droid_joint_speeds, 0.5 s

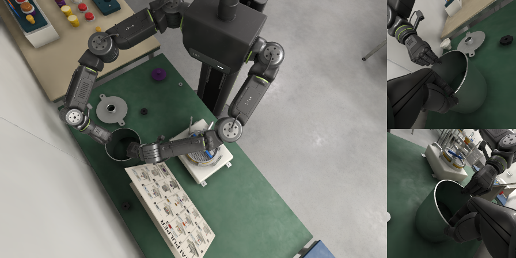R joints 79 36 -98 48 131 -73 -96, 590 -245 874, 0 -1 -100, -11 99 -1, 0, tips 13 35 104, 14 43 105, 6 37 54, -8 34 49, -18 34 44. L joints 68 4 -78 54 91 -56 -43, 573 -92 872, 0 1 -100, -11 99 1, 0, tips 13 -37 103, 14 -45 105, 6 -37 54, -8 -34 49, -18 -34 44. Torso joints 734. Base. Camera 711 188 1844, -35 -12 -93, -49 87 7

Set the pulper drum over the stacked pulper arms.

[0.13, 0.10, 0.01, 0.18, -0.03, -0.04, 0.14, 1.00, 0.000, 0.000, 0.000, 0.000, 0.000, 0.000, 0.000, 0.000, 0.000, 0.000, 0.002, -0.002, 0.000, 0.000, 0.000, 0.14, 0.07, -0.05, 0.15, 0.06, -0.05, 0.14, 1.00, 0.000, 0.000, 0.000, 0.000, 0.000, 0.000, 0.000, -0.002, -0.003, -0.002, -0.004, -0.004, 0.000, 0.000, 0.000, -0.003, 0.000, 0.000, 0.000]
